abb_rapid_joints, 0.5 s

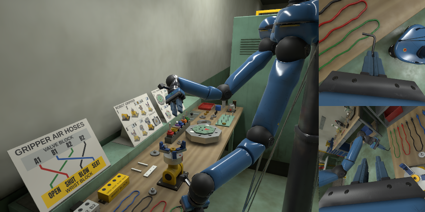R joints -26 40 71 59 -95 156, 532 219 1215, -27 82 -50, 80 -10 -59, 22. L joints 49 19 63 24 -90 71, 433 488 884, 23 -36 -90, -84 -54 0, 5. Torso joints 832. Base. Camera 347 1181 1542, 26 -92 -29, -96 -27 -3
T_ROB_R: MoveAbsJ [-26.2,40.5,71.4,59.1,-94.6,156.1], vmax, fine, tool0;
T_ROB_R: g_MoveTo 22.5;
T_ROB_L: MoveAbsJ [49.5,19.3,62.8,24.1,-89.9,71.1], vmax, fine, tool0;
T_ROB_L: g_MoveTo 4.7;
Set_torso [832.0];
Set_base [0.0,0.0,0.0];

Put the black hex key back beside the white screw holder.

T_ROB_R: MoveAbsJ [-26.2,40.8,70.9,59.1,-94.5,155.9], vmax, fine, tool0;
T_ROB_L: MoveAbsJ [49.5,19.3,62.7,24.1,-89.9,71.1], vmax, fine, tool0;
T_ROB_L: g_MoveTo 0.0;
